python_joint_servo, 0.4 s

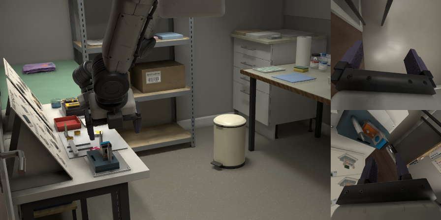R joints 30 28 -72 98 70 -67 -28, 316 -18 154, -33 49 -81, -93 1 38, 41. L joints 15 101 -80 128 -63 15 -87, 182 394 274, 12 -54 -83, -96 -29 5, 94. Torso joints 775. Base. Camera -18 1306 601, 8 -95 -30, -100 -7 -4
right.servo_j([0.517, 0.486, -1.253, 1.712, 1.226, -1.164, -0.492])
right.gripper.move(0.041)
left.servo_j([0.270, 1.763, -1.395, 2.233, -1.092, 0.263, -1.519])
left.gripper.move(0.094)
torso.move(0.775)
base.move(0.000, 0.000, 0.000)

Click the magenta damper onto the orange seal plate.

right.servo_j([0.504, 0.474, -1.156, 1.603, 1.365, -1.307, 0.078])
right.gripper.move(0.047)
